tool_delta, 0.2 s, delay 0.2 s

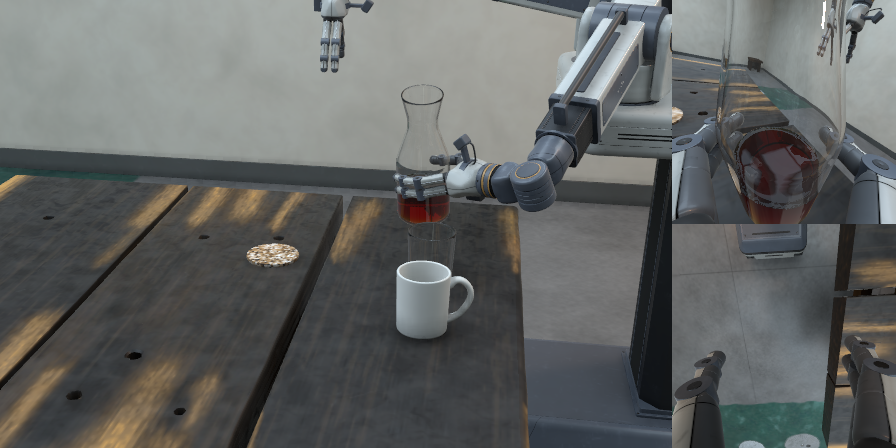R 0 416 2001, 0 100 0, -17 0 -99, 126, tips 0 -75 146, 12 74 147, -12 74 147. L 158 540 1594, -69 13 71, 67 -22 71, 87, tips 0 49 146, 12 -53 147, -12 -56 146. Camera 1466, 0 38 93, 100 0 0

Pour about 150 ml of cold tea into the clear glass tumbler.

R500500500500500500500 L502509475504502468485t500476497i500519500m500524500
